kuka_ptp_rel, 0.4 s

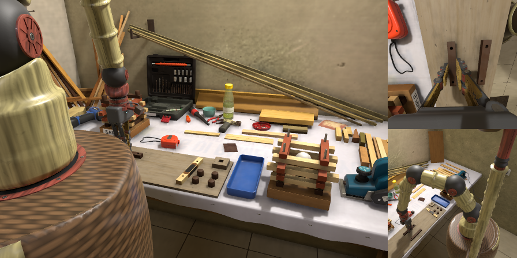R joints -2 33 42 86 0 20 -70, 566 20 32, 0 0 -100, -95 31 0, 19. Torso joints 415. Base. Camera -325 -288 503, 92 6 -40, 5 -100 -3

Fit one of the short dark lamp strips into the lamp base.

PTP_REL {A1 0.67, A2 -5.95, A3 -1.17, A4 3.79, A5 0.08, A6 3.28, A7 -0.76}
GRIP(0.0)
